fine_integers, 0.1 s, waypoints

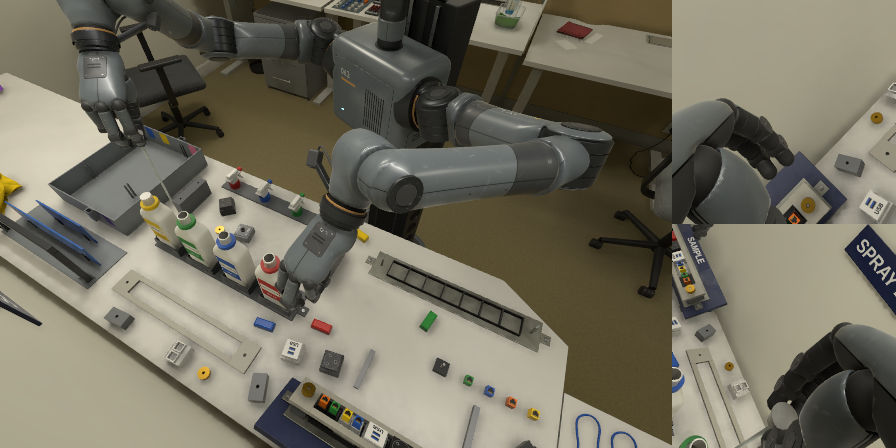R 650 -35 413, 4 3 -100, 50 86 4, 13, tips 16 30 123, 25 61 125, 6 60 124, -13 42 61. L 548 357 314, -1 0 -100, -98 -19 1, 54, tips 17 -11 124, 27 -82 125, 6 -82 125, -13 -40 67. Base. Camera 668 582 794, -37 -48 -79, -79 62 0
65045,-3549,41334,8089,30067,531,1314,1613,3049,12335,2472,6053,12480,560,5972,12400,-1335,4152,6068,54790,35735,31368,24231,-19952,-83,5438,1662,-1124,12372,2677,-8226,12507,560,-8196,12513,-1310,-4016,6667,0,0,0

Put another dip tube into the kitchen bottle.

65305,-1004,40605,8057,29987,783,0,1730,3486,12284,2472,5652,12380,560,5805,12328,-1322,4155,6059,54883,35701,31360,24199,-19982,-35,5456,1676,-1178,12374,2693,-8244,12509,560,-8203,12510,-1312,-4016,6677,2,0,4
